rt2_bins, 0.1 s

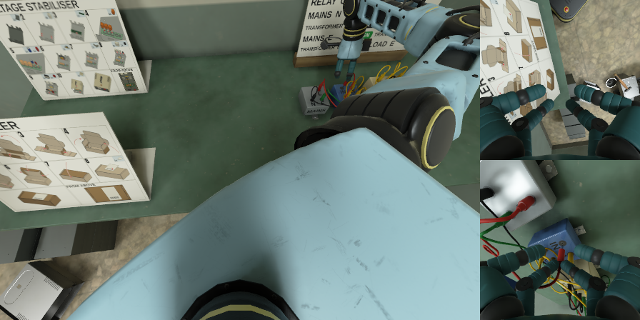R 260 -672 99, -31 -4 -95, 43 -90 -10, 33, tips 19 -24 109, 19 24 109, -19 8 128, -19 -9 130. L 459 329 326, 0 0 -100, -67 74 0, 32, tips 19 24 109, 19 -24 109, -19 -17 131, -19 17 131. Base. Head -40 68. Camera 96 -38 595, 29 -24 -93, -64 -76 0

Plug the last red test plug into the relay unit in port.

0 128 128 126 128 128 128 181 128 128 128 128 128 128 128 128 128 128 128 128 128 128 128 128 128 128 182 128 128 128 128 128 128 128 128 128 128 128 128 128 128 128 128 128
